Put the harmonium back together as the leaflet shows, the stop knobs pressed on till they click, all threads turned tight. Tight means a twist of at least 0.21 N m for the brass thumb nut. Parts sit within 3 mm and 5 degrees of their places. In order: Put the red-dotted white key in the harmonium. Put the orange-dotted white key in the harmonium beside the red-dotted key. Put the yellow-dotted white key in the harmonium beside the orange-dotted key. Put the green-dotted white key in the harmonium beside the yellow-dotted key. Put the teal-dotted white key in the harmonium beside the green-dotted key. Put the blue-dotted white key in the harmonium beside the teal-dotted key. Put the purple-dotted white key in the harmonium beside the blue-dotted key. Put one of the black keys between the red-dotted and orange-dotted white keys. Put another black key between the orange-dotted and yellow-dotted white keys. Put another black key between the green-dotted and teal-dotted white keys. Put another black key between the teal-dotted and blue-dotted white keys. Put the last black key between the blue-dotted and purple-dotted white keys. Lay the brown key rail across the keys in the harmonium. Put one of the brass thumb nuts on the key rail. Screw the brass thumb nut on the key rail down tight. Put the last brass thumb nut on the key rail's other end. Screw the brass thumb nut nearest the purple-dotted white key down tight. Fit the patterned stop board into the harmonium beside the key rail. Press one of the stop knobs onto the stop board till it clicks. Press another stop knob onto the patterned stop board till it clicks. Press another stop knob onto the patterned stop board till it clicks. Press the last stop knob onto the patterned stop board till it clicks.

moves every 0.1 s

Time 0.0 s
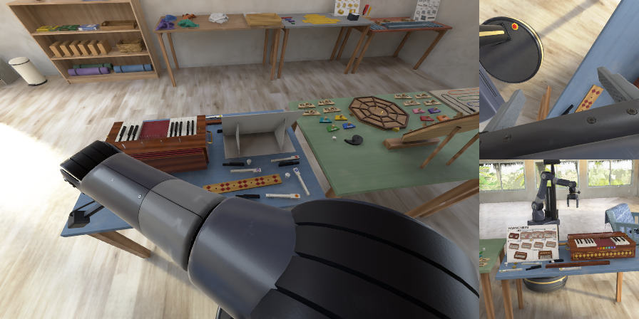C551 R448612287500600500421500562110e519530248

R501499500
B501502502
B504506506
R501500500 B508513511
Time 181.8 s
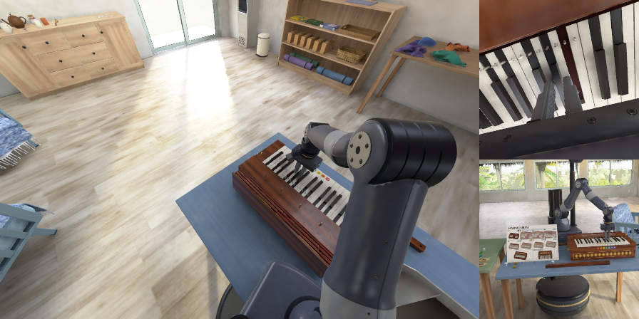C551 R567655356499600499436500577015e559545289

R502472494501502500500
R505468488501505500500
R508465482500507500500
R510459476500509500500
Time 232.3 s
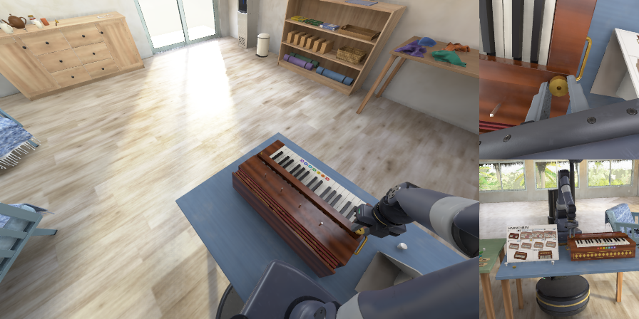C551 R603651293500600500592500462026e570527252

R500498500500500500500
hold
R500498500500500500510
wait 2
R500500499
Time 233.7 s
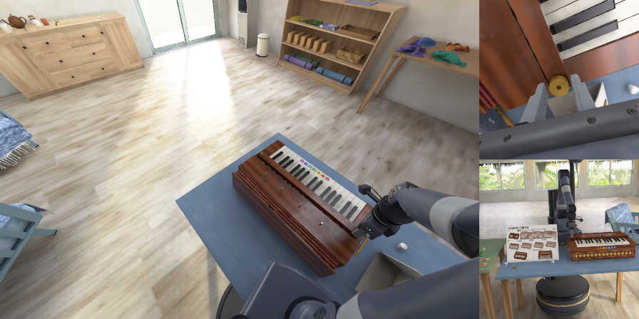C551 R603651293500600500576500566036e570527252

R500499500500448500500
R500500499500448500500
R500500499500448500500
R500500500500449500500
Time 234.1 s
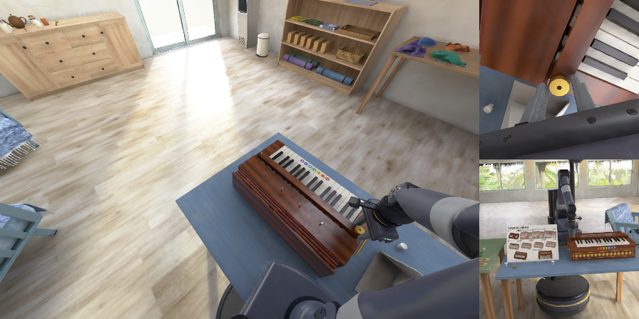C551 R603651293500600500507500600036e569526252

R500499500500449500500
R500499499499447500500
R500500499499447500500
R500500500500448500500
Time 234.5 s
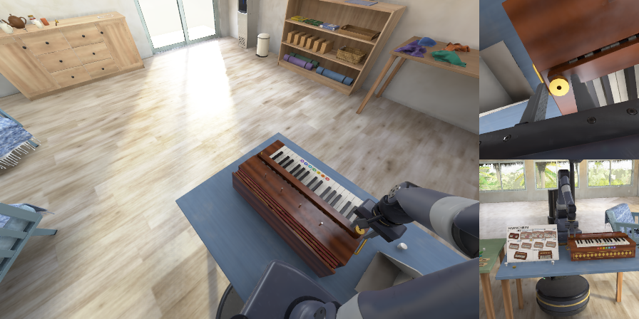C551 R603651293500600500435500576036e570527252

R500500500500447500500
R500499499500448500500
R500500499500447500500
R500500499500448500500
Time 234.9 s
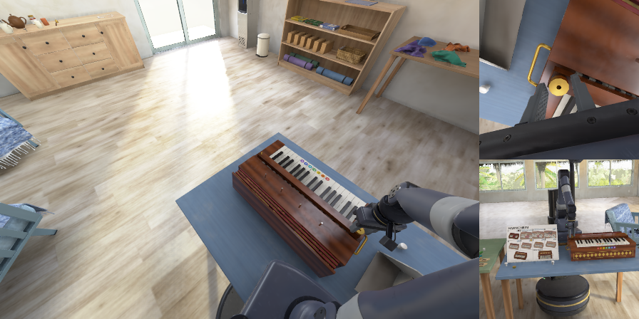C551 R603651293500600500400500508036e569527252

R500500499500448500500
R500499499500448500500
R500499500500448500500
R500500500500449500500
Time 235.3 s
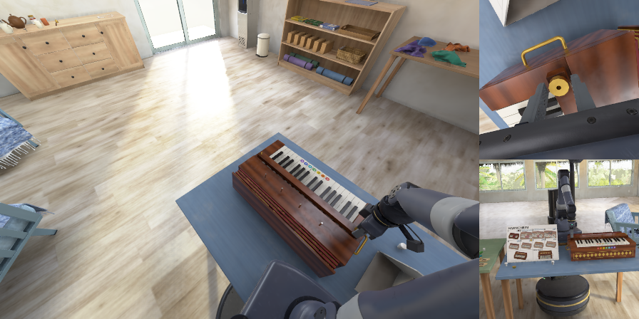C551 R603651293500600500424500435036e569526252

R500500500500448500500
R501500499500447500500
R501500499500450500500
R500500499500463500500
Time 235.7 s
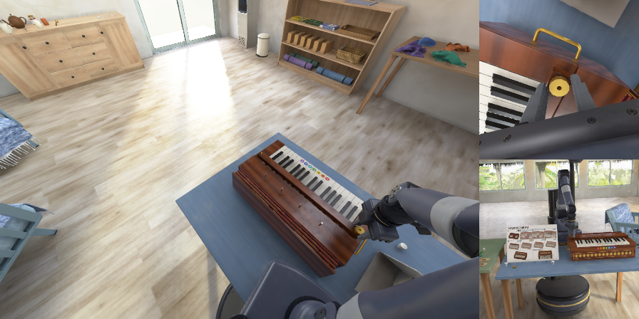C551 R604651293500600500491500400036e570527252

R500500500500476500500
R500500500500488500500
hold
hold
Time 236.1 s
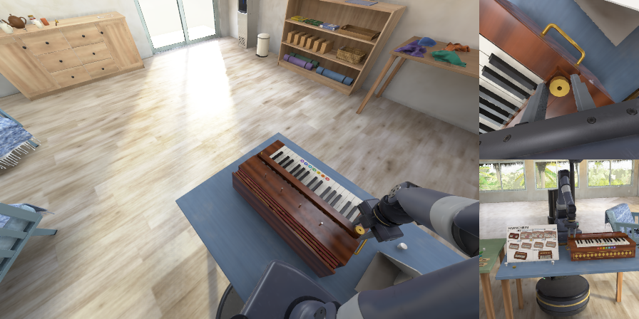C551 R604651293500600500513500401036e570527252

R500500499500500500464
hold
hold
hold
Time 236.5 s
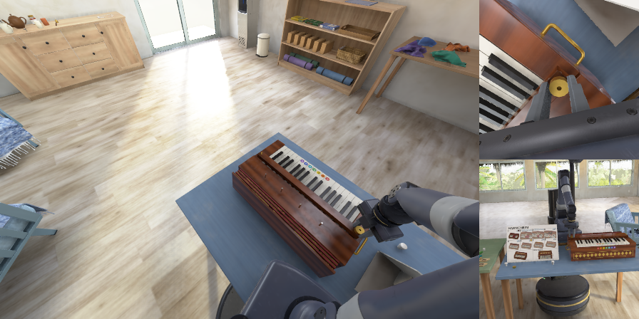C551 R604651293500600500513500401026e570527252

R500499500500504500500
R500499500500522500500
R500499500500542499500
R500499500500552499500
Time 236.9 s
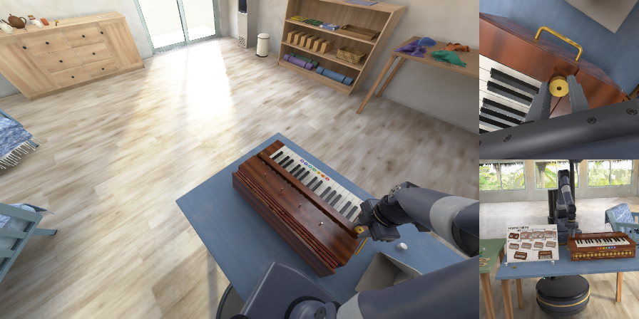C551 R604651293500600500481500402026e570527252

R500499500500554500500
R500499500501554500500
R500499500501554500500
R500499500500554500500
